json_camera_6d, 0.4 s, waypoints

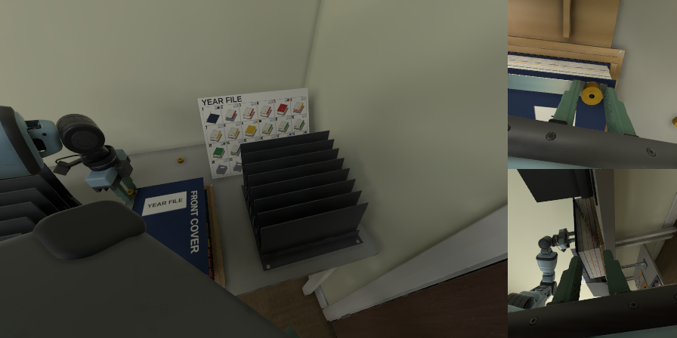R 74 349 377, -68 -50 53, 3 71 70, 28. L -376 69 543, 1 70 71, -13 -70 70, 32. Base. Head 30 45. Camera 539, 0 -71 -71
{"right": {"position": [0.074, 0.349, 0.377], "rotation": [0.730, -0.498, 0.468, 0.032, 0.709, 0.704], "gripper": 0.028}, "left": {"position": [-0.376, 0.069, 0.543], "rotation": [-0.991, 0.101, -0.088, -0.134, -0.703, 0.698], "gripper": 0.032}, "base": [0.000, 0.000, 0.000], "head": [0.524, 0.787]}

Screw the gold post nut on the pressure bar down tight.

{"right": {"position": [0.074, 0.349, 0.377], "rotation": [0.730, -0.498, 0.468, 0.032, 0.709, 0.704], "gripper": 0.028}, "left": {"position": [-0.376, 0.069, 0.543], "rotation": [-0.962, 0.200, -0.188, -0.274, -0.682, 0.678], "gripper": 0.000}, "base": [0.000, 0.000, 0.000], "head": [0.524, 0.786]}
